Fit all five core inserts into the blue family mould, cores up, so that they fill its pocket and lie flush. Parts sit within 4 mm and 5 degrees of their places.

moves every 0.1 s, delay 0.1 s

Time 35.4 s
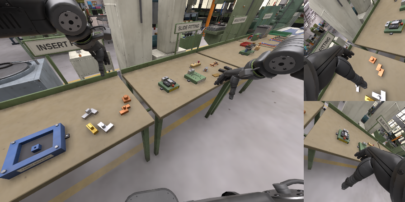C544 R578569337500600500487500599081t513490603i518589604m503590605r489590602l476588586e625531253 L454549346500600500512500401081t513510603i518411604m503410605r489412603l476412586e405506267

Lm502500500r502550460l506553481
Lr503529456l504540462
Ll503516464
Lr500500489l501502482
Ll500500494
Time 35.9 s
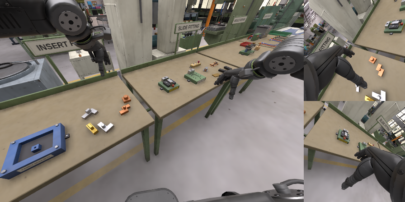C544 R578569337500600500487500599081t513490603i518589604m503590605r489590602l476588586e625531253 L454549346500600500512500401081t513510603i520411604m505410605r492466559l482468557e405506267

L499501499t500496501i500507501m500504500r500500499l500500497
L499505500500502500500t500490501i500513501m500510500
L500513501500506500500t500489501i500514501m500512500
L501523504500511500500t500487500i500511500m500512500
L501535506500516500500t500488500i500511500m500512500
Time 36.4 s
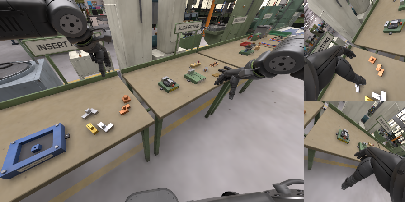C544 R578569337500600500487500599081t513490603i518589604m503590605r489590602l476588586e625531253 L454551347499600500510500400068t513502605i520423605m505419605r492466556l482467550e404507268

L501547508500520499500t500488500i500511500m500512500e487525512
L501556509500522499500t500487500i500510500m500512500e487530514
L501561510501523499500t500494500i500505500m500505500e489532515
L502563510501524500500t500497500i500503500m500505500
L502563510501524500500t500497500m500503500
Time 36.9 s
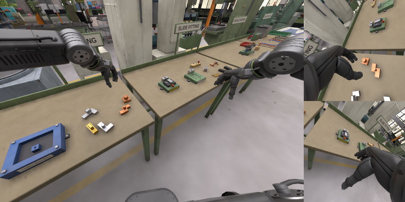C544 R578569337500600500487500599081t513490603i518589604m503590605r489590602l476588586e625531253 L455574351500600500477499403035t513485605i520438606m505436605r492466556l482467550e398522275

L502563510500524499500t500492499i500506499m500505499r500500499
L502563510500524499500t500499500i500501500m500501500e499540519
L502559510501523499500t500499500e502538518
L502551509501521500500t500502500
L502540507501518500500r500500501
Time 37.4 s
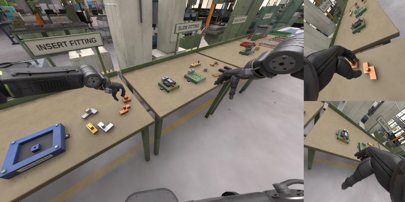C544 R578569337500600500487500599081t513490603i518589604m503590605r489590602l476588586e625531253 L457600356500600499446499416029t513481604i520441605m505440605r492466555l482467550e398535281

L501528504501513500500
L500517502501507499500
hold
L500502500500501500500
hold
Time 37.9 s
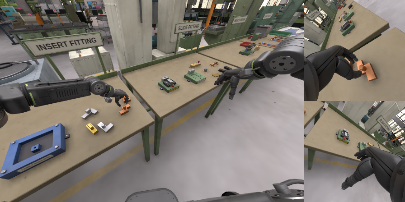C544 R578569337500600500487500599081t513490603i518589604m503590605r489590602l476588586e625531252 L457612358500600500431500427030t513482604i520440606m505439605r492466556l482467550e398546285

L500499499
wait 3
L499499498
hold
L499499498
hold
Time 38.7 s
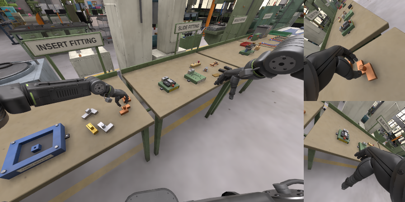C544 R578569337500600500487500599081t513490603i518589604m503590605r489590602l476588586e625531253 L457612358500600500431500427030t513482604i520440606m505439605r492466556l482467550e398546285

hold
L499502498
L500507498t500498500i500502500m500502500
L500512498t500495499i500504499m500503499r500500499
L500515498t500499500i500503500m500502500
L500516498t500496500i500505500m500505500
L500514498
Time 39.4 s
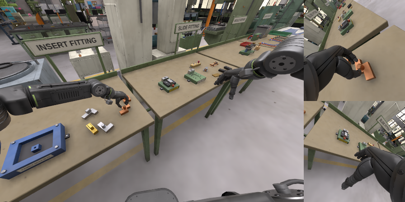C544 R578569337500600500487500599081t513490603i518589604m503590605r489590602l476588586e625531253 L457616358500600500431500427024t513479604i520443605m505442605r492466555l482467550e399548285

L500510499i500505500m500505500
L500506499t500497500i500506500m500505500
L499503499t500497500i500501500m500505500
Lt500497500m500503500
Lt500499500m500499500
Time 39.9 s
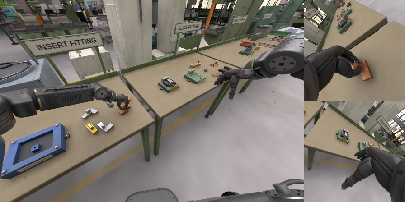C544 R578569337500600500487500599081t513490603i518589604m503590605r489590602l476588586e625531252 L457620358500600500431500427015t513475604i520448606m505448605r492466555l482467550e399550286

Lt500493498i499507498m500504498
Lt501485495i499511497m499508496r500500498l501500498
Lt501483493i499512496m499510495
L500497499t501487495i499509497m500507497r500500497
L499493498t501486496l501500498
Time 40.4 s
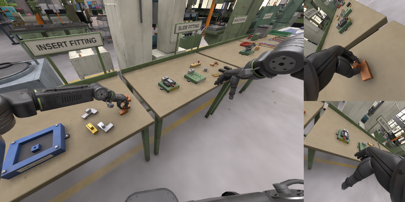C544 R578569337500600500487500599081t513490603i518589604m503590605r489590602l476588586e625531252 L457620358500600500431500427011t513473603i521450605m505450604r492466553l482467548e399550286

L497487497501499499500r500500498e498490497
L493479494501497499500t502484495i498509497m499508497r500500498l501500498e494486493
L484472488501493500500t502482493i497511496m499509496r500500498l500500498
L474465482500489500500t503480492i497512496m499510496r500500498
L462465475500484500500r500500498l500500498
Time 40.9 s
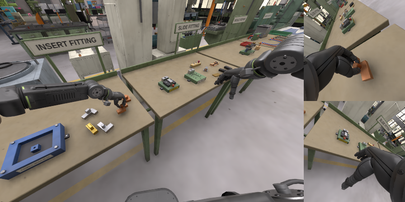C544 R578569337500600500487500599081t513490603i518589604m503590605r489590602l476588586e625531252 L454613355500600501435501424010t513473604i520450605m505451605r492466550l483467545e396545282

L454467470500480500500r500499498l500499499
L449474466500478500500i498513495m500509495l500499499e466495451
L447480465500477500500
L446488465500476500500
L445493465499476500500r500499499l500499499
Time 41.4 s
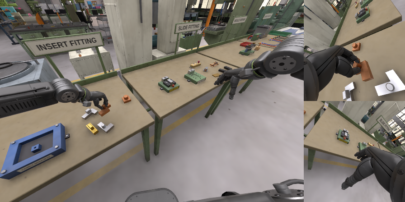C544 R578569337500600500487500599081t513490603i518589604m503590605r489590602l476588586e625531253 L431602340500600501465501406010t513473604i521450606m505451605r492466548l482466544e380541258

L446497464499476500500
L446498464499476501500
L446499464500476501500
L446498465500476501500
L446498465500476500500
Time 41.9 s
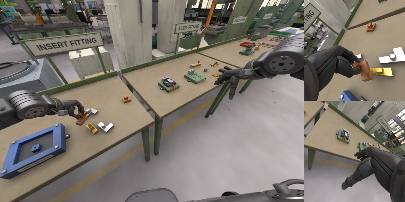C544 R578569337500600500487500599081t513490603i518589604m503590605r489590602l476588586e625531253 L409602327500600501498501400010t513473604i521450606m505451605r492465547l482465543e373549239

L446498465500476500500
L446499464500476500500
L446498464500476501500
L446499464499476501500
L446499465499476501500
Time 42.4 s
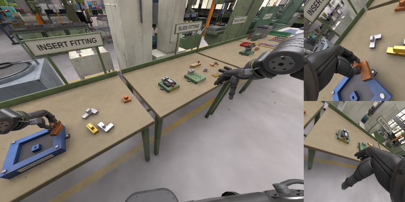C544 R578569337500600500487500599081t513490603i518589604m503590605r489590602l476588586e625531253 L385602312500600502534502406010t513473604i522450606m505451605r492465547l482465543e373560217

L447500465500476500500i496513494m500509496r499499499l500499500e509518470
L449501466500477500500e509516473
L456505470500480500500e508513480
L464509476499484501500e506508486
L476512484499489501500
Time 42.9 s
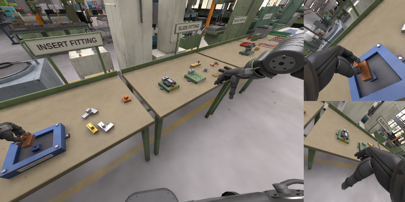C544 R578569338500600500487500599081t513490603i518589604m503590605r489590602l476588586e625531253 L363603298500600502563502423010t513473604i520450605m505451605r491464547l482465543e377567204

L486513490500493501500
L495510495
L499506497
hold
hold
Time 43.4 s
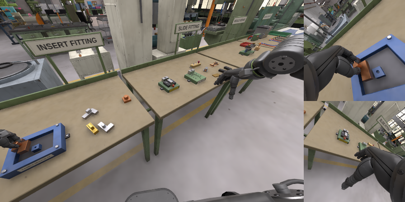C544 R578569338500600500487500599081t513490603i518589604m503590605r489590602l476588586e625531253 L358609295499600502569502428010t513473604i520450605m505451605r491464547l482464543e378569201

L501498499
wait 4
L502497499
hold
L502497499
hold
hold
hold
L501499499502498501500
L501500500503497502500
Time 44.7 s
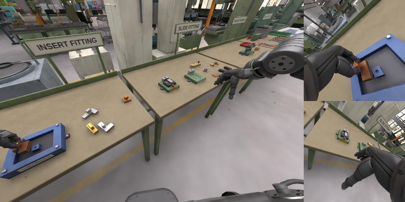C544 R578569338500600500487500599081t513490603i518589604m503590605r489590602l476588586e625531253 L358609294499600502569502428010t513473604i520450605m505451605r491464547l482464543e378569201

L501502500502497502500
L502503499
L502504499501499501500
L501504499
L501503499
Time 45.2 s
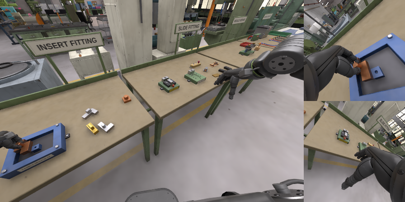C544 R578569338500600500487500599081t513490603i518589604m503590605r489590602l476588586e625531253 L359611295497600504572505431010t513473604i520450605m505451605r491464547l482464543e378569200

L501503499500500500500
L501504499
L501504499
L501504499
L501502499
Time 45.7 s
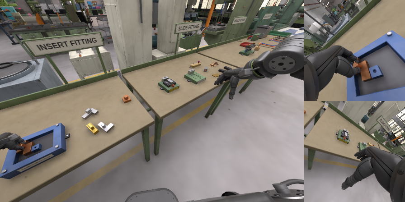C544 R578569338500600500487500599081t513490603i518589604m503590605r489590602l476588586e625531253 L358614295496600504572506431010t513473604i520450605m505451605r491464547l482464543e378569200

L501503499t503480492i497514495m500506497
L501503499
hold
hold
hold
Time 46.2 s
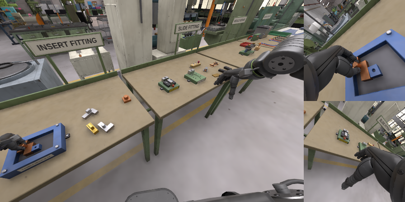C544 R578569338500600500487500599081t513490603i518589604m503590605r489590602l476588586e625531253 L358615295496600505572506431010t513473604i520449606m505451605r491464547l482464543e378569201

Lt502485495i498511496m500505498
Lt501495499i499504499m500502499
L500497500t500501500i500499500m500499500
L501494500t500501500i500499500
L504488501500502500500t500501500i500498500m500498500e500502501
L510482502500504500500t500499500i500500499m500500499e500501501
L519481506499508500500t500503500i500497500m500497500e499502502
L529483509499513500500t500508500i500492500m500491499r500500501l500500502e498498506
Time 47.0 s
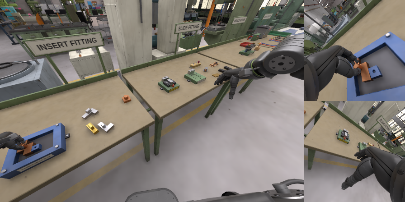C544 R578569338500600500487500599081t513490603i518589604m503590605r489590602l476588586e625531253 L361611296497600505570506429015t513475604i519447606m506448605r491464547l482464543e378569201

L539488514499518500500t500507500i500492500r500502505l501502504e496495509
L546493516499521500500m500494500r500501504l501503504e495493512
L550497518499523500500r500502506l501502504
L551498518499523500500l500500502
L552500518499524500500r500501504l500500502
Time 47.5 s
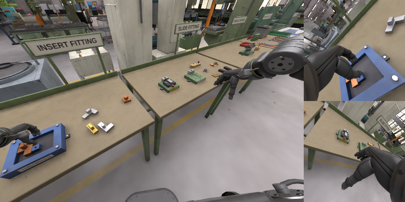C544 R578569338500600500487500599081t513490603i518589604m503590605r489590602l476588586e625531253 L379608303497600503546504411030t512482604i520439605m506439605r491466553l482467548e376566207

L553500518499524499500
L553499519499524499500l500500501
L553499519499524499500l500500501
L552499519499524499500
L552500518499524499500
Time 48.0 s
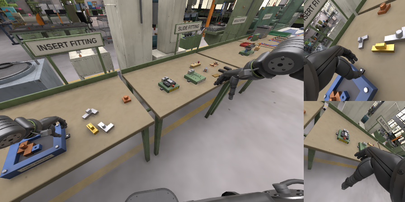C544 R578569338500600500487500599081t513490603i518589604m503590605r489590602l476588586e625531253 L402608311498600502511502401031t512482604i520439605m506439605r491467556l482467550e372558221

L552500518499523499500
L552502519499523499500
L551506519499523499500
L548510518499522499500
L541513514500519499500
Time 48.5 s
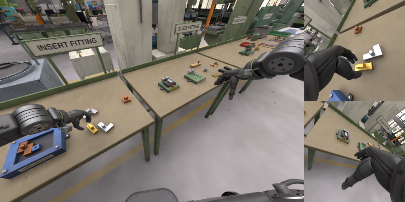C544 R578569338500600500487500599081t513490603i518589604m503590605r489590602l476588586e625531253 L423609319499600500479500402031t512482604i520439605m506439605r491467556l482467550e373552237

L532514511500514499500
L520512506500509499500i500501500
L510508503500505499500
L504504501
hold
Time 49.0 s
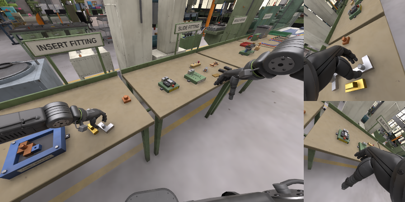C544 R578569337500600500487500599081t513490603i518589604m503590605r489590602l476588586e625531253 L436614324500600500459500409030t512482604i520439605m506439605r491467556l482467550e375550250

hold
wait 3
L498500499
hold
hold
hold
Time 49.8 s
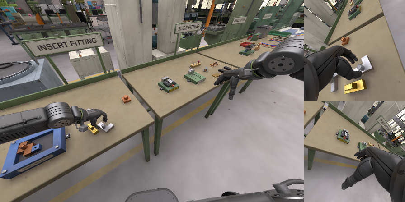C544 R578569337500600500487500599081t513490603i518589604m503590605r489590602l476588586e625531253 L436615324500600500459500409030t512482604i520440605m506439605r491467556l482467550e376550251

hold
L500502499
L500506499t500498500i500502500m500502500
L500510499t501495499i500503499
L500512499t500499500i500502500
L500512499t500496500i500505500m500504500
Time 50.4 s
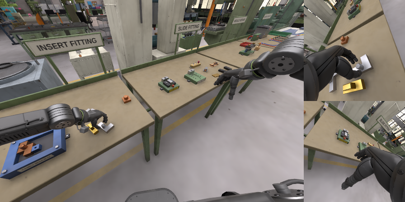C544 R578569337500600500487500599081t513490603i518589604m503590605r489590602l476588586e625531253 L436617324500600500459500409025t513480604i519442605m506441605r491467556l482467550e376551251

L500511499m500504500
L500508499i500505500m500504500
L500505499t500497500i500505500m500504500
Lt500497500i500501500m500504500
Lt500497500m500505500
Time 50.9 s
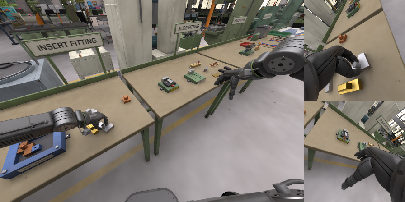C544 R578569337500600500487500599081t513490603i518589604m503590605r489590602l476588586e625531253 L436621324500600500459500409017t513476604i520447606m506447605r491467556l482467550e376552252

Lt500497500m500505500
Lt500499500i500502500m499500500
Lt500493498i500505499m499503498r500499499l501500499
Lt501485495i499509497m499507496r500500497l501500498
L500499499t501484495
L500497499t501486495l501500498
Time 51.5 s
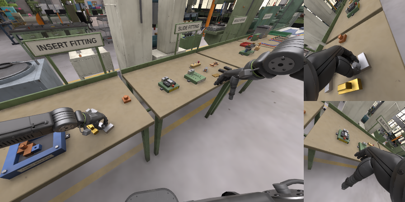C544 R578569337500600500487500599081t513490603i518589604m503590605r489590602l476588586e625531253 L436621324500600500459500409012t513473604i520448605m505450604r491466555l482467549e376553252

L500493499i499508498r500500498l501500498
L500488499t501485495i498509497m500507497r500500498
L497477498501498500500t502483494i498511496m500508497r500500498l500500498
L492466496501495500500t502481493i498512495m500509496r500500498l500500498e496490485
L481462493501490500500t502480492i498513495r500500498e494492476
